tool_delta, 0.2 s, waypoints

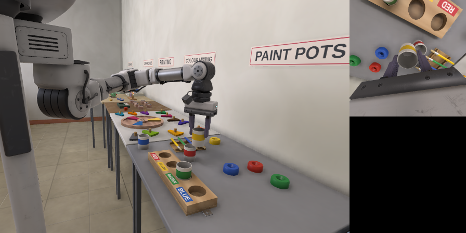R 100 218 676, 1 100 1, -88 0 48, 47. Base. Camera 1130, 1 23 97, 100 -5 0

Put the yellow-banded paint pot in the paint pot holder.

R574546516500501502498 B500500500
